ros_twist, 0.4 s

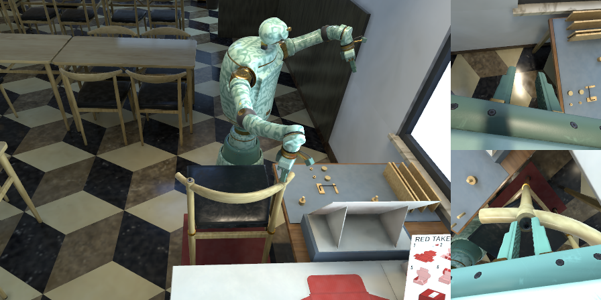R 494 -618 1081, 0 0 -100, 8 -100 0, 19. L 518 246 1225, 49 13 -86, 27 -96 1, 32. Base. Camera 725 -1536 1976, -37 67 -65, 85 52 5

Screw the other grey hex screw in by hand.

right_twist: {linear: {x: -0.001, y: 0.001, z: 0.001}, angular: {x: 0.01, y: 0.00, z: -0.97}}
right_gripper: {position: 0.000}
left_twist: {linear: {x: 0.000, y: 0.000, z: 0.000}, angular: {x: 0.00, y: 0.00, z: 0.00}}
left_gripper: {position: 0.032}
cmd_vel: {linear: {x: 0.000, y: 0.000}, angular: {z: 0.000}}
